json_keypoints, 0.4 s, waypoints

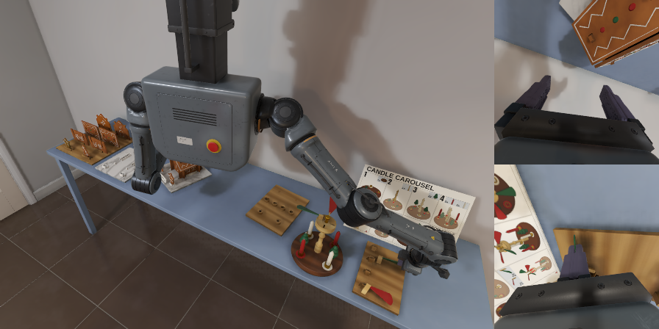R 33 -770 838, 46 -2 -89, -87 20 -45, 1. L 420 225 1000, 56 0 -83, 0 100 0, 94. Base. Camera -739 -317 1755, 78 19 -59, 26 -96 4
{"right": {"points": [-21.5, -767.7, 944.6, 42.7, -772.1, 842.8, 24.2, -767.8, 833.2]}, "left": {"points": [352.8, 224.8, 1098.8, 420.3, 282.4, 1000.0, 420.6, 168.4, 999.5]}, "base": [0.0, 0.0, 0.000]}

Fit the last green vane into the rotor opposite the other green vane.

{"right": {"points": [-16.5, -774.0, 986.4, 47.1, -773.5, 884.1, 29.4, -770.9, 875.1]}, "left": {"points": [352.6, 224.8, 1098.8, 420.1, 282.4, 999.9, 420.4, 168.4, 999.4]}, "base": [-0.1, 0.1, 0.000]}
